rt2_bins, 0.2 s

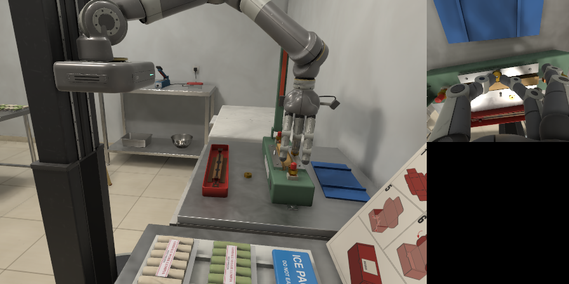R 649 4 103, 0 0 -100, -22 -98 0, 7, tips 0 -16 174, 30 98 175, 0 13 176, -30 95 176. Base. Camera 471 -794 366, -10 94 -32, 99 11 3

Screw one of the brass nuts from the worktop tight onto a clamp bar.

0 127 129 128 128 128 43 250 128 128 128 128 128 128 128 128 128 128 128 128 128 128 128
